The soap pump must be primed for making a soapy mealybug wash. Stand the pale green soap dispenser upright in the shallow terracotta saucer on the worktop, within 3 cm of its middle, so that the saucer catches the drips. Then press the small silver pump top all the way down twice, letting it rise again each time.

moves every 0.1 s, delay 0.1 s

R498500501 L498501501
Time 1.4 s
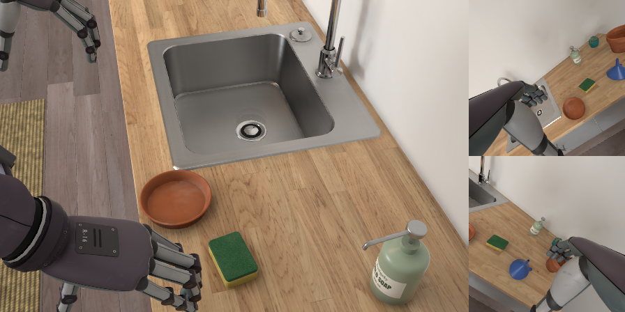C546 R469632322500600500597500524114t515476637i521609641m504609641r487610636l472611618e368606266 L426619415500600500403500476114t515524637i521391641m504391641r487390636l472389618e315607412

L503503501499499499500
L511507500497499498500
L524514498494497497500
L537521497490496495500
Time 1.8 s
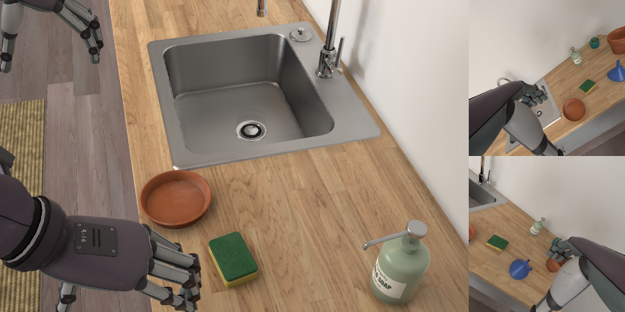C546 R469632322500600500597500524114t515476637i521609641m504609641r487610636l472611618e368606266 L428620415501600498403501475114t515524637i521391641m504391641r487390636l472389618e316607412

L549527495488495493500
L557531495486494492500
L561533493485494491500
L562534493484493491500
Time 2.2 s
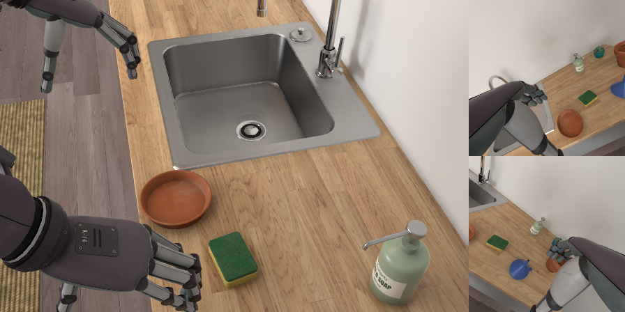C546 R469632322500600500597500524114t515476637i521609641m504609641r487610636l472611618e368606266 L444627413508599486405504470114t515524637i521391641m504391640r487390636l472389618e322606413

L563535493484493491500
L563535493484493490500
L563535493484493490500
L563535493484493490500
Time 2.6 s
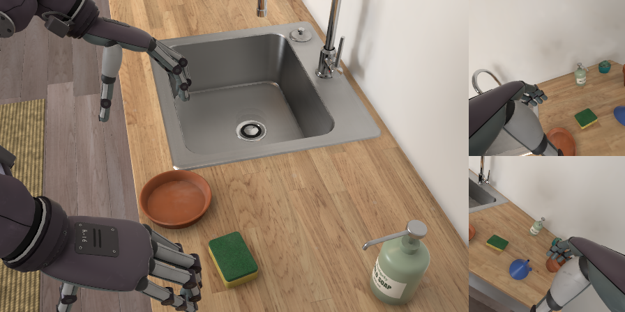C546 R469632322500600500597500524114t515476637i521609641m504609641r487610636l472611618e368606266 L465638409519594471408506462114t515524637i521391641m504391640r487390636l472389618e334606415

L563536493484493490500
L564536493484492490500
L564536493484492490500
L564535492484493490500
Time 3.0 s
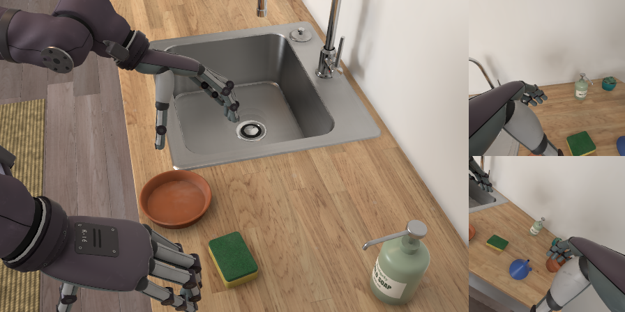C546 R469632322500600500597500524114t515476637i521609641m504609641r487610636l472611618e367606266 L486648406530585457412508454114t515524637i521391641m504391640r487390636l472389618e348607417

L564535492484493491500
L564536492484493491500
L564536492484493490500
L564536491484493490500
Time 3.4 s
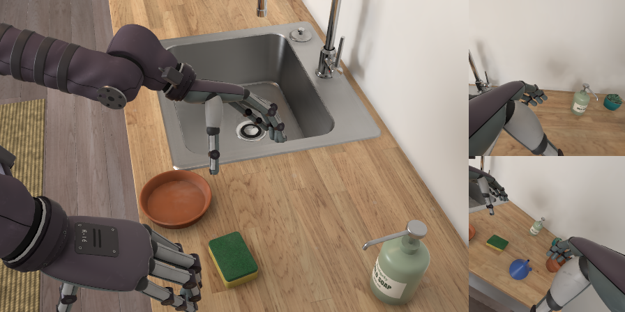C546 R469632322500600500597500524114t515476637i521609641m504609641r487610636l472611618e367606266 L508659403541574446416507446114t515524637i521391641m504391640r487390636l472389618e365612418

L563536491484493490500
L563537490484492490500
L562538488484492490500
L561540485485492491500
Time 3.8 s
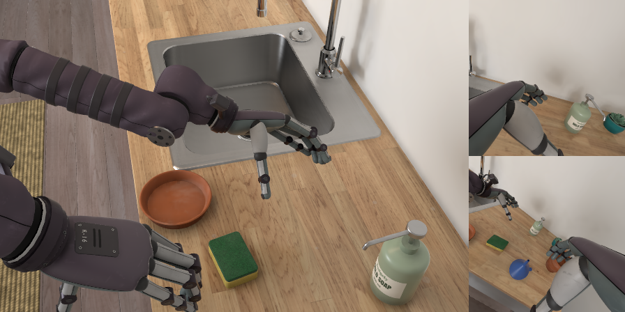C546 R469632322500600500597500524114t515476637i521609641m504609641r487610636l472611618e367606266 L529669400552559438421505439114t515524637i521391641m504391640r487390636l472389618e383620416

L557542482485493491500
L552544477485493491500
L542541477487493491500
L530534477489494493500
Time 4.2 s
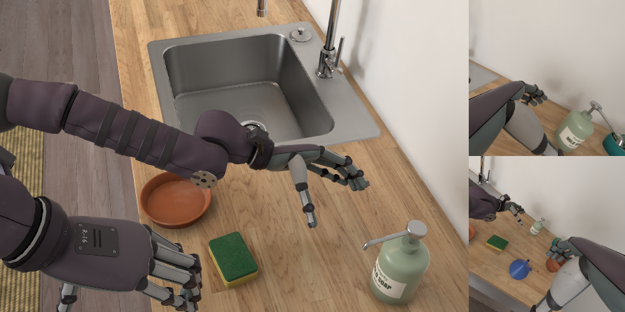C546 R469632322500600500597500524114t515476637i521609641m504609641r487610636l472611618e367606266 L548682394561543434426502433114t515524637i521391641m504391640r487390636l472389618e400633408

L518523483492496495500
L509513490
hold
hold
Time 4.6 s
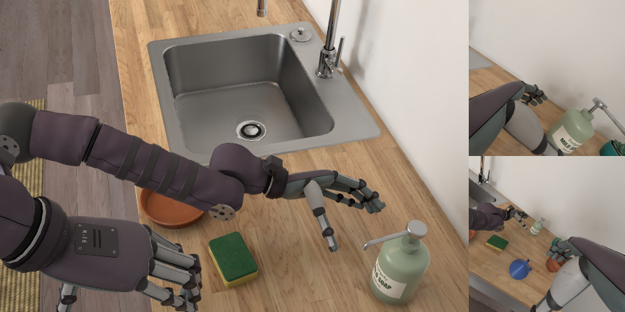C546 R469632322500600500597500524114t515476637i521609641m504609641r487610636l472611618e367606266 L555689389566535433429500430114t515524637i521391641m504391640r487390636l472389618e409642400

hold
hold
L505502493t500494502i500507500m500507500r500507500l501505503
L513504485i500501500m500501500r500506500l501507503
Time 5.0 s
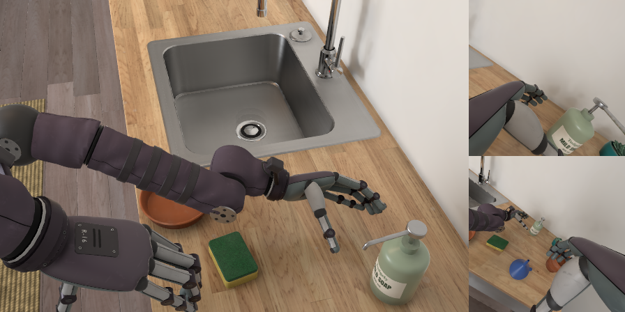C546 R469632322500600500597500524114t515476637i521609641m504609641r487610636l472611618e367606266 L555689388566534433429500429114t515524637i521391641m504391640r487390636l472389618e410643399

L521506476t500489503i500506501m500503500r500505500l500504502
L525507472t500494501i500505500m500505500r500505500l500504500
L526508470t500496500i500504500m500505500r500505500l500504500
L525508468i500503499m500505500r500505500
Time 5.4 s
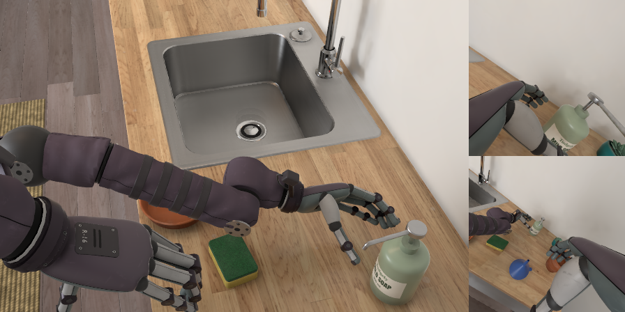C546 R469632322500600500597500524114t515476637i521609641m504609641r487610636l472611618e367606266 L562691381566534433429499430100t515513640i521399641m504397640r488399636l473397621e414649394

L521507471t500498500i500502500m500501500
L515506477500500500500t500486503i500509501m500505500r500501500
Lt500496501i500503500m500501500
Lt500490501i500506500m500504500
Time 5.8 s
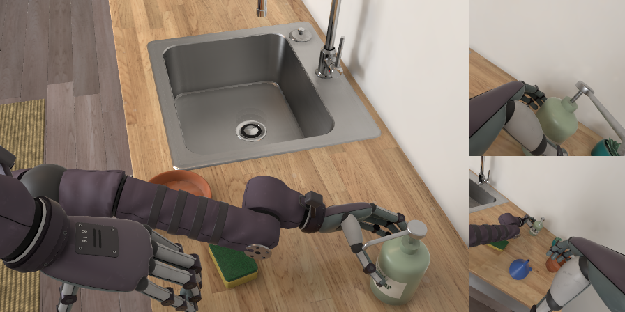C546 R469632322500600500597500524114t515476637i521609641m504609641r487610636l472611618e367606266 L570693372566535433429499430088t515506642i521405641m504402641r488402636l473399621e420663386

L496501500t500509498i500497499m500501500
hold
Lm500499500
hold
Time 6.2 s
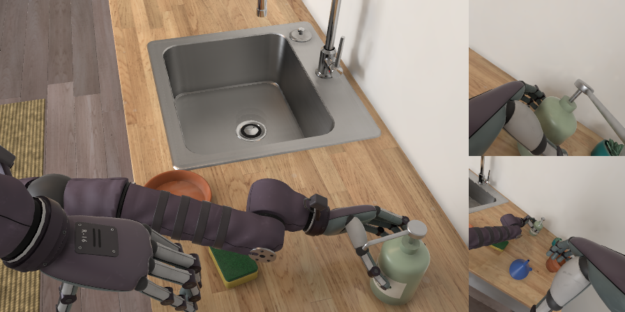C546 R469632322500600500597500524114t515476637i521609641m504609641r487610636l472611618e367606266 L572693372566535433429499430094t515512640i521403640m504403641r488402636l473399621e421668385

Lt500496499i500506500m500505500r500505500l500504500
Li500506500m500505500
Lt500495500i500506500m500505500r500505500l500504500
Lt500494500i500506500m500505500r500505500l500504500
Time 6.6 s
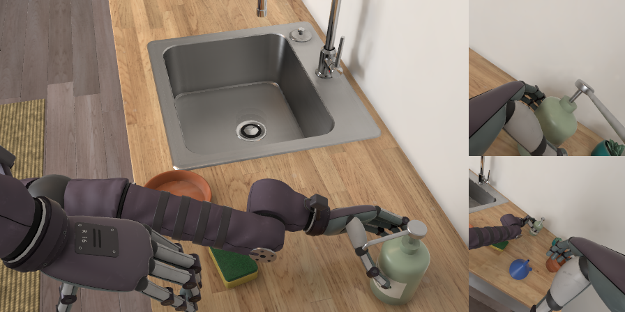C546 R469632322500600500597500524114t515476637i521609641m504609641r487610636l472611618e367606266 L572693372566535433429499430086t515509639i521408640m504407641r488406636l473403621e422669385

Lt500494500i500505500m500505500r500505500
Li500505500m500505500r500505500l500503499
Lt500495500i500500501m500505500r500505500l500503499
Li500503500m500501500r500506500l500507500
Lt500484500i500509499m500504499
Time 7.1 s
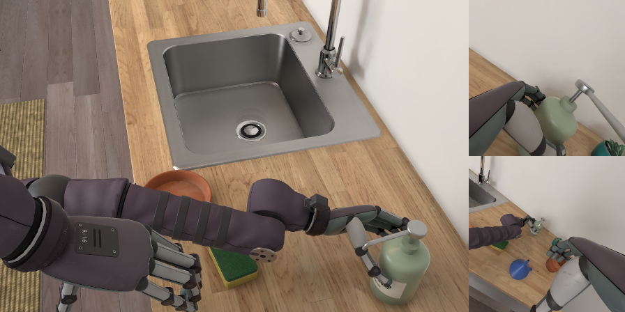C546 R469632322500600500597500524114t515476637i521609641m504609641r487610636l472611618e367606266 L572693372566535433429499430076t516503639i521412641m504412641r488413636l473408620e422669385

Lt501473499i500515498m500507498r500503500
Lt501469498i499516498m500508498r500504500
Lt501469498i499517498m500509499l500502500
hold
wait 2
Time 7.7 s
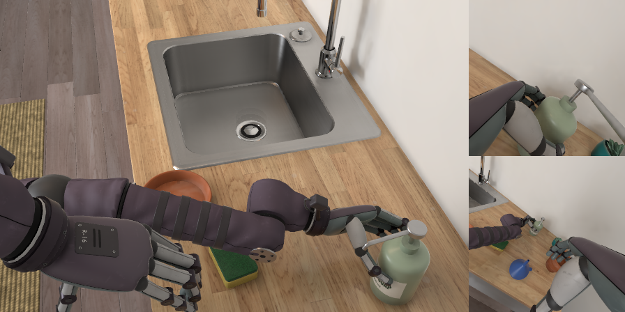C546 R469632322500600500597500524114t515476637i521609641m504609641r487610636l472611618e367606266 L572693372566535433429500430073t515501640i521413640m504413640r487413636l473416621e422669385

L491488500500502500500
L490476501500503500500
L487461503500504499500
L483450505500505498500
L475454509500505499500e491472514
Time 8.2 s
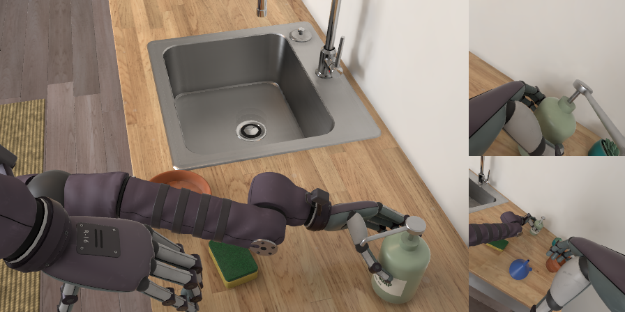C546 R469633322500600500597500524114t515476637i521609641m504609641r487610636l472611618e367606266 L571688372564535432427499431073t513501640i520413640m504412641r487413636l473416621e421667387

L468463514500505499500e486463518
L460474519500505499500
L450485525500506499500
L442493530499506500500t504470498r501505499
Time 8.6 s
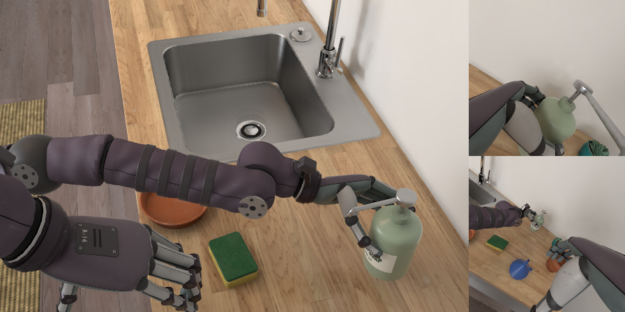C546 R469632322500600500597500524114t515476637i521609641m504609641r487610636l472611618e367606266 L564676375561534429424500435073t513501640i520413640m504412641r487413636l473416621e415651395

L436498532500507500500
L434499532500508500500
L434499531500509500500
L434499532500509500500
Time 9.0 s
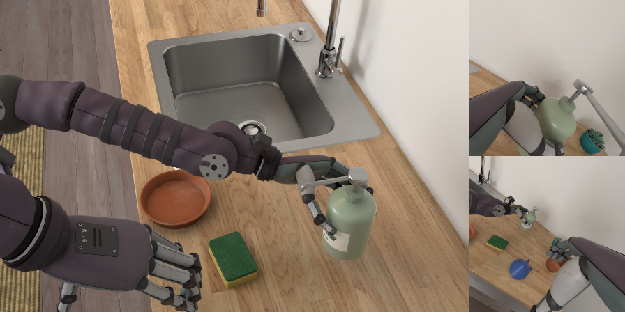C546 R469632322500600500597500524114t515476637i521609641m504609641r487610636l472611618e367606266 L546675385557534425420500440073t514501640i520413640m504413641r487413636l473416621e401636415

L434499532500509500500
L434499533500509500500
L434499533500509500500t505470498
L434499534499508500500
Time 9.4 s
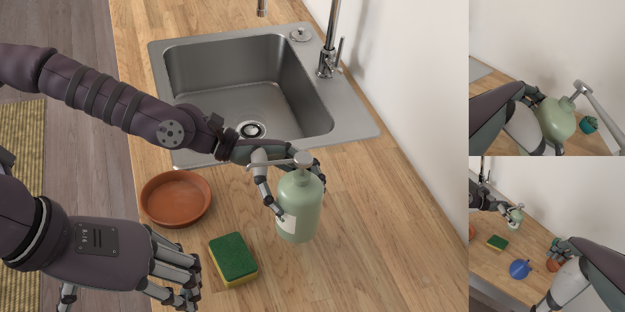C546 R469632322500600500597500524114t515476637i521609641m504609641r487610636l472611618e367606266 L525675394550535421415500447073t514501640i520413640m504413641r487413636l473416621e384633435

L434499534499508499500
L434499535499508499500
L435499535499509500500
L435499535499509500500
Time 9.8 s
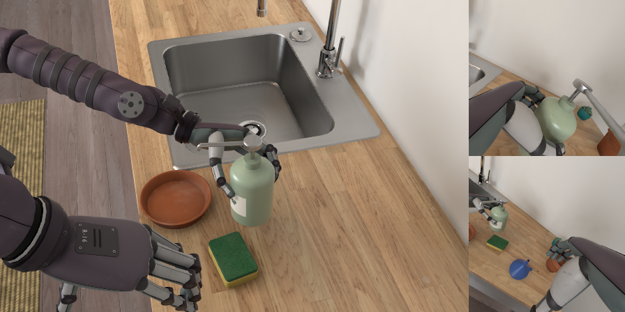C546 R469632322500600500597500524114t515476637i521609641m504609641r487610636l472611618e367606266 L505676403544535417411500453073t516501640i520413640m504413641r487414636l473416621e366636451

L436500535499508500500
L440500533499508499500
L448500529499507499500
L459499523
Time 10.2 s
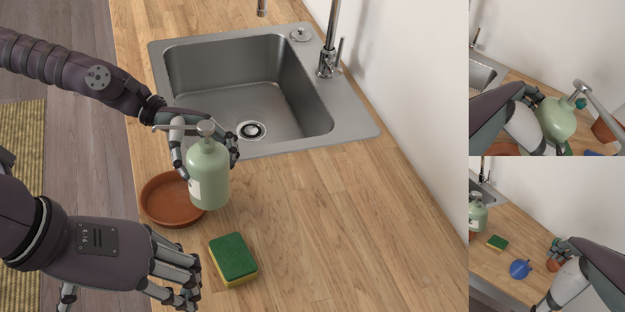C546 R469632322500600500597500524114t515476637i521609641m504609641r487610636l472611618e367606266 L485676413537535414408500461073t516501640i520413640m504413641r487414636l473416621e347642461

L471499517498504500500
L481499511
Lt502470498
L494499504
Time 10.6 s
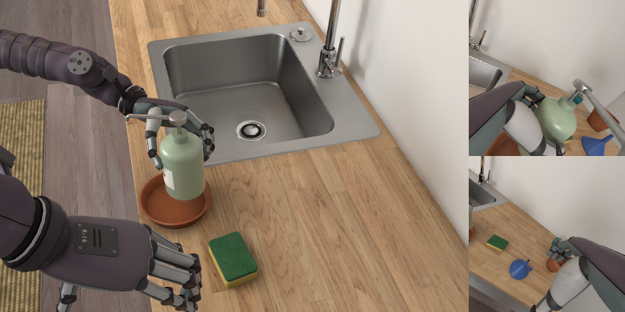C546 R469632322500600500597500524114t515476637i521609641m504609641r487610636l472611618e367606266 L474676419533535412406500465073t516501640i520413640m504413641r487414636l473416621e338646464

hold
hold
hold
hold
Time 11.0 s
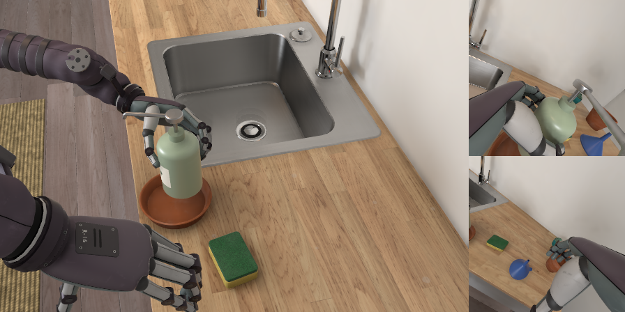C546 R469632322500600500597500524114t515476637i521609641m504609641r487610636l472611618e367606266 L473676419532534412406500466073t515501640i520413640m504413641r487414636l473416621e337647465

hold
L497500501
L496500502
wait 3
L499508500502500500500
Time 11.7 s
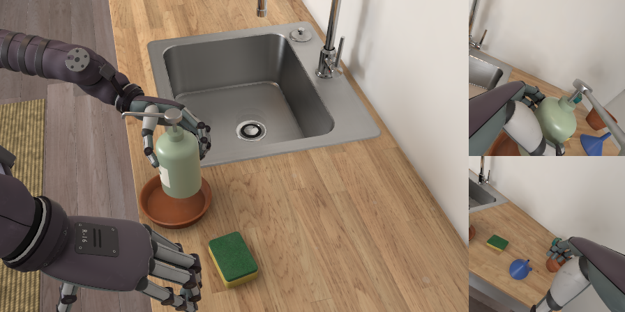C546 R469632322500600500597500524114t515476637i521609641m504609641r487610636l472611618e367606266 L472676419532534412406500466073t515501640i520413640m504413641r487414636l473416621e336647465

L500516500504500501500
L501524499
L501527500
L502525500501500500500
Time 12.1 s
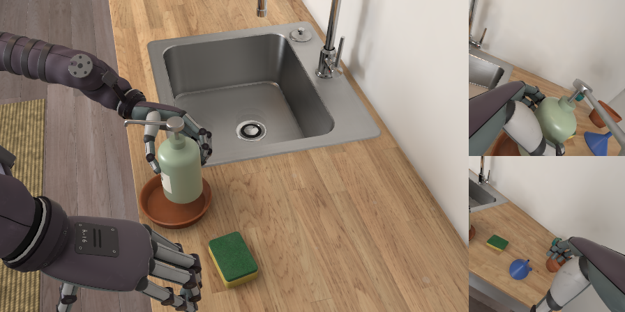C546 R469632322500600500597500524114t515476637i521609641m504609641r487610636l472611618e367606266 L473681419532537413406500466073t515501640i520413640m504413641r487414636l473416621e337647465

L504521500
L505515500
L505511500
L503509501
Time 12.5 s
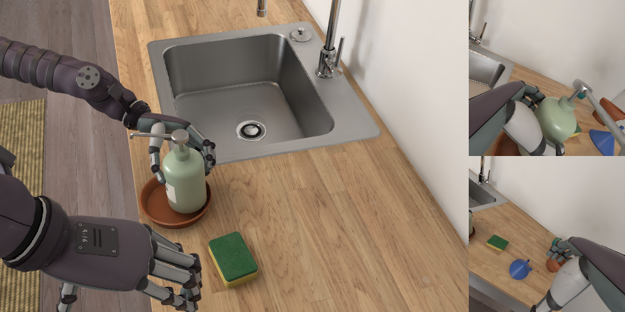C546 R469632322500600500597500524114t515476637i521609641m504609641r487610636l472611618e367606266 L475688419532538413406501466073t515501640i520413640m504413641r487414636l473416621e340650467

L501507501
L500506501
L499506501
L498504501
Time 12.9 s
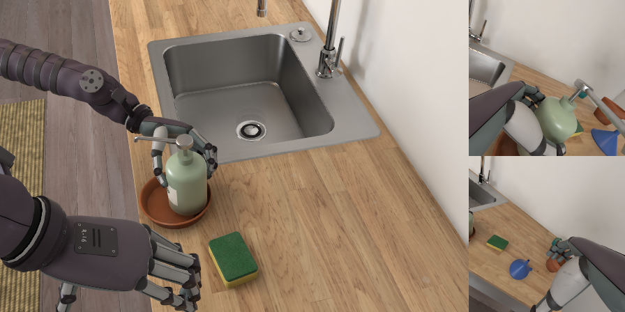C546 R469632322500600500597500524114t515476637i521609641m504609641r487610636l472611618e367606266 L476690419532538413406500466073t517501640i520414640m504413641r488415635l473416621e341652467

L497503501
Lt499469498i500517498
hold
L498500501
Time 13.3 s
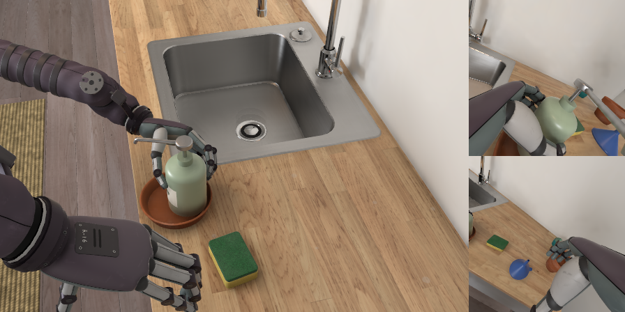C546 R469632322500600500597500524114t515476637i521609641m504609641r487610636l472611618e367606266 L475691419532538413406500466073t517501640i520414640m504413640r488415635l473416621e341652467

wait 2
L498501501t500484500i500509499m500504499r500502500
Lt501500500i500500501m500501500r500501500
Lt500502500i500498500m500498500r500498500l500498500
L499501500t500504500i500496500m500496500r500495500l500495500
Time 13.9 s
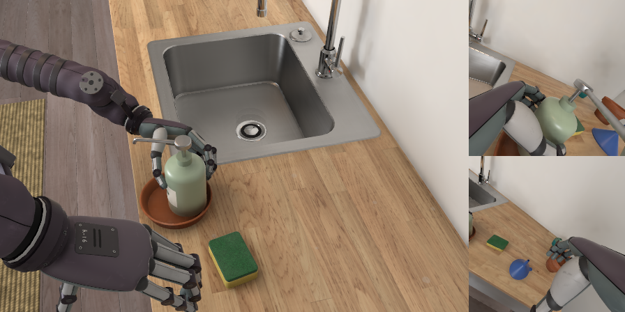C546 R469632322500600500597500524114t515476637i521609641m504609641r487610636l472611618e367606266 L475691419532538413406500466075t516503640i520413641m504413640r487414636l473416621e341652467

Lt500510500i500490500m500489500r500490500l500486500
Lt500521497i500479500m500479500r500479500l499477498
Li500483500r500481500l499480497
Lt499509498i501490499
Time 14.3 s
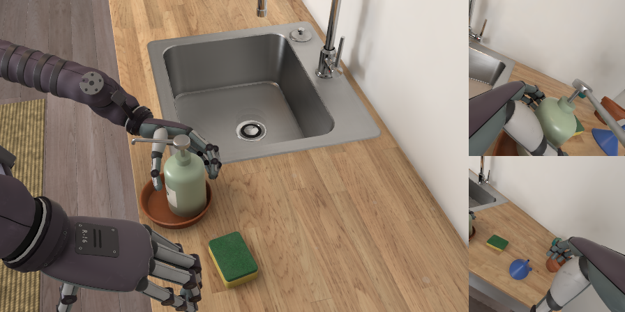C546 R469632322500600500597500524114t515476637i521609641m504609641r487610636l472611618e367606266 L476691419532538413406501466108t516520639i520396641m503396641r487397636l472394620e341652467

Lt499502500
hold
hold
hold
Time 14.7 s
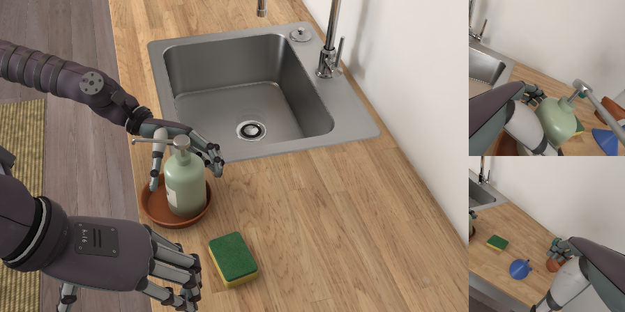C546 R469632322500600500597500524114t515476637i521609641m504609641r487610636l472611618e367606266 L475691419532538413406501466114t515525637i521391640m503391640r487390636l472389618e341652467

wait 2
L496500507
L492498519
L487495532501500500500
L483492543502500499500
L481489548507501498500
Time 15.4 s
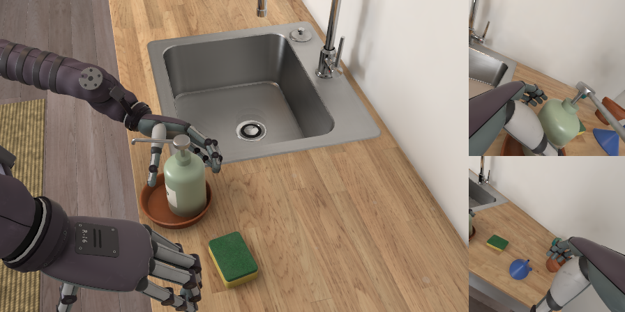C546 R469632322500600500597500524114t515476637i521609641m504609641r487610636l472611618e367606266 L474691423532538413406501466114t515525637i521391640m503391640r487390636l472389618e339653468

L481486548514501496500
L482482544519502495500
L483477540522502495500
L484470532524502494500
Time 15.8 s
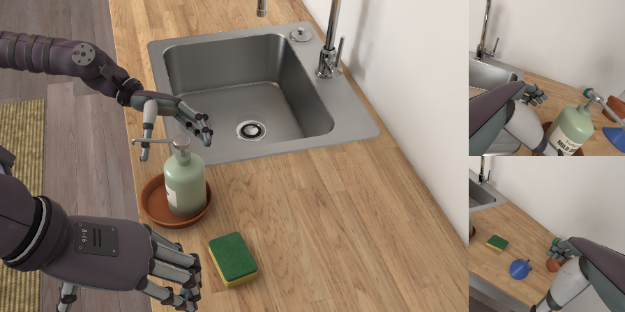C546 R469632322500600500597500524114t515476637i521609641m504609641r487610636l472611618e367606266 L469687438533547418406508467114t515525637i521391640m503391640r487390636l472389618e332653468

L486463522524501494500
L490456509525502494500
L493453497525502494500
L496451489525502494500
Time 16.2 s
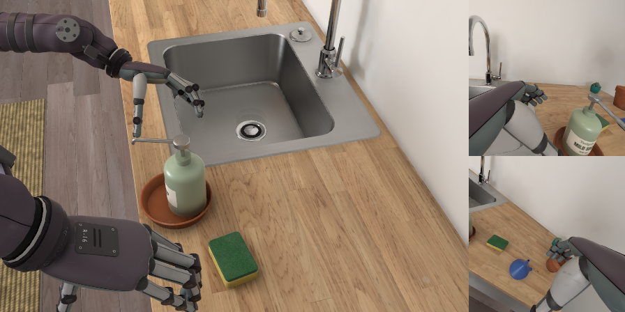C546 R469632322500600500597500524114t515476637i521609641m504609641r487610636l472611618e367606266 L465677447535565432406522472114t515525637i521391640m503391640r487390636l472389618e328644463

L497452483524502494500
L499454478524501494500e504459464
L501458472524502494500e505459461
L503463466524502494500e507459458
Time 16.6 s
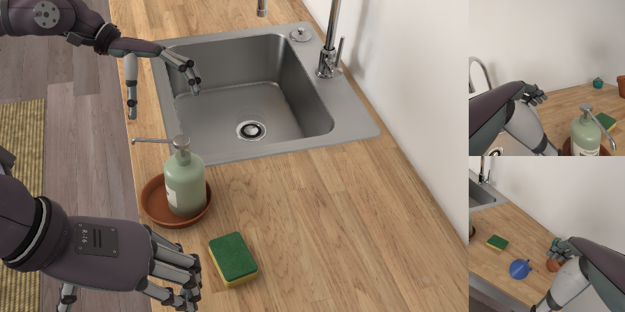C546 R469632322500600500597500524114t515476637i521609641m504609641r487610636l472611618e367606266 L464662443538579452408534482114t515525637i521391640m503391640r487390636l472389618e326630452

L505469461524502494500e509459453
L506476456524502494500
L508484453524502494500
L509492453523502495500
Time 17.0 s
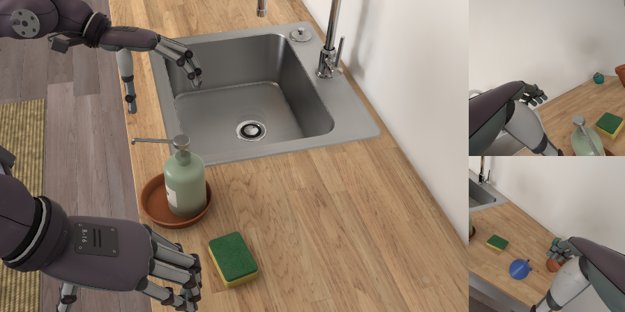C546 R469632322500600500597500524114t515476637i521609641m504609641r487610636l472611618e367606266 L467651433543586473410543494114t515525637i521391640m503391640r487390636l472389618e325619439

L510498458520501495500e516475458
L508502467515501496500
L504503479
hold
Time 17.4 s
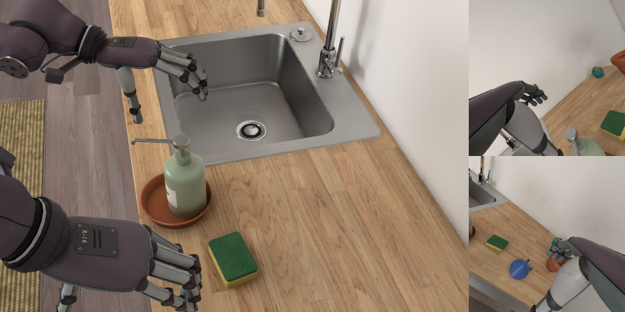C546 R469632322500600500597500524114t515476637i521609641m504609641r487610636l472611618e368606266 L471648421548588493412548505114t515525637i521391640m504391640r487390636l472389618e326612428

L498502496501501500500
hold
hold
hold
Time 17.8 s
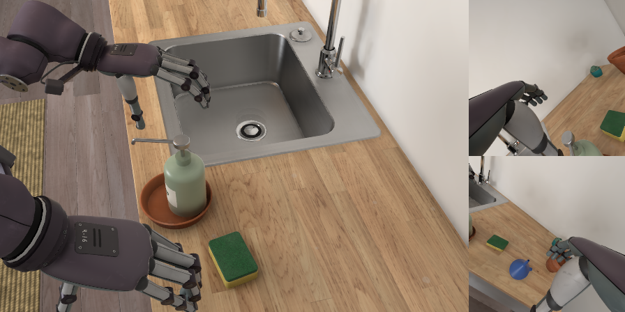C546 R469632322500600500597500524114t515476637i521609641m504609641r487610636l472611618e368606266 L472649419548588496413548508114t515525637i521391640m504391640r487390636l472389618e327611426

hold
Lt506497502i500497500
Lt534475504i501484495m500489500r500496500l500499500
Lt564439492i503469486m500470496r499486497l498494497
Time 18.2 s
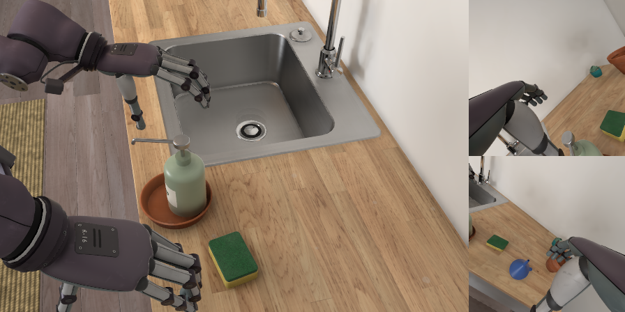C546 R469632322500600500597500524114t515476637i521609641m504609641r487610636l472611618e368606266 L472649419548588495413548508114t519522638i521389640m504390641r487390636l472389618e327611427

Lt563406468i505458474m501456489r497471492l495490493
Lt523393448i504473482m501460484r496463485l490481485
Lt483416453i502487489m501474484r496466480l490483485
Lt472453472i501493492m500487489r497481486
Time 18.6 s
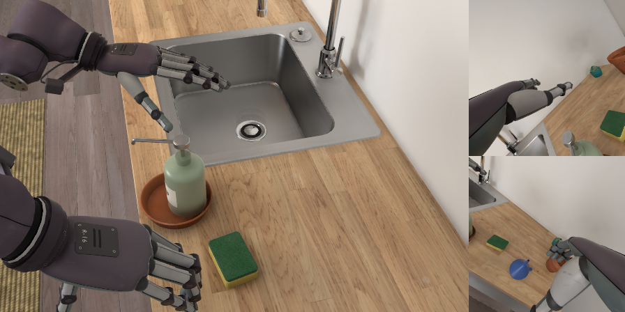C546 R469632322500600500597500524114t515476637i521609641m504609641r487610636l472611618e368606266 L472649419548588495413548508053t588412599i526347617m504341627r484353624l464373607e327611427

Lt488487493i499499499m500496495r499493493l497497496
Lt496507506i492526520m499526516r500507506l499501501
Lt494525515i487569535m499586522r503557526l501522514
Lt480541514i491597525m501621480r507611503l509574514
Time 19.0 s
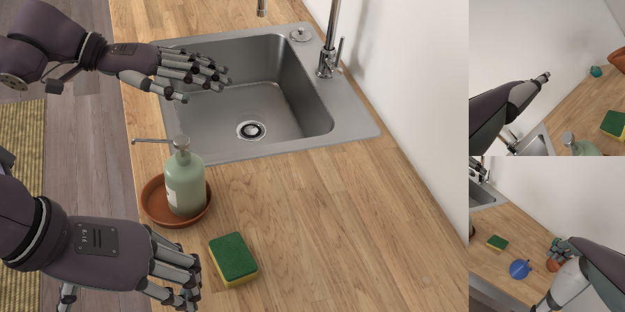C546 R469632322500600500597500524114t515476637i521609641m504609641r487610636l472611618e368606266 L472649419548588495413548508019t565389589i521359627m504350632r482347619l459369602e327611427

Lt466552502i497580507m503596446r508610454l516596475
L498501500t467545493i500542497m503543446r506563432l515570449
Lt477529495i501514496l508525452
Lt491509495i501507497l503502480
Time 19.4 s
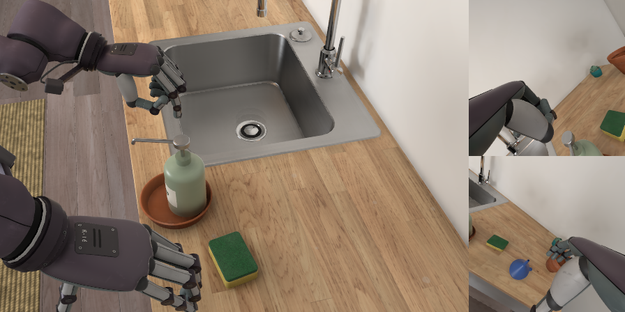C546 R469632322500600500597500524114t515476637i521609641m504609641r487610636l472611618e368606266 L472649419548588496413548508000t529446593i515451644m506465588r491468578l476468575e327611427

Lt495504497i501505497m500501497r500500496l501500493
L498503500500502500500i500503499m500501497
L499506500500505500500m500501497
L500508500500508500500t500501500m500500497e519497499
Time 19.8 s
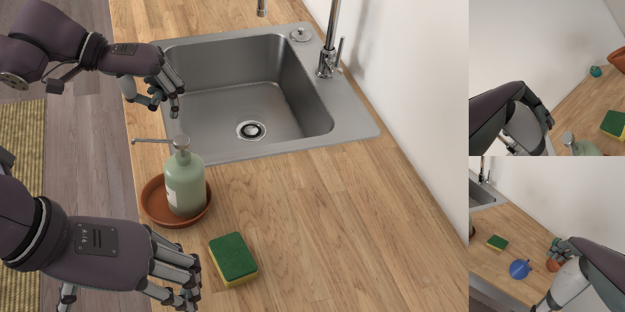C546 R469632322500600500597500524114t515476637i521609641m504609641r487610636l472611618e368606266 L472649419548588495413548509000t522453589i516457641m506466583r491467570l477468563e327611427

L501509501500510500500e521499503
L500512501500513500500e521505511
L499516501500516500500m500499499e521514525
L497522501500517500500e521521534
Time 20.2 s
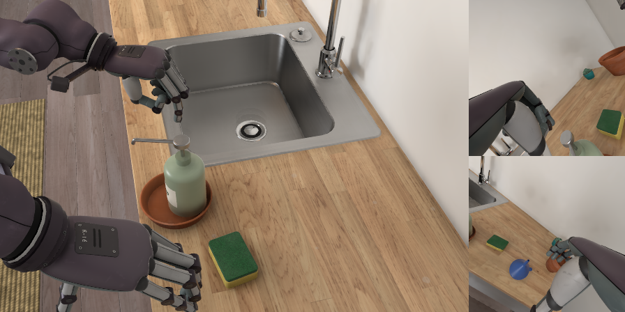C546 R469632322500600500597500524114t515476637i521609641m504609641r487610636l472611618e367606266 L474652419547588490414548518000t522453589i515457641m507466581r491467570l477469562e330612430

L498526501500516500500
L498528501499512500500
L498527500
R498501501 L497525500
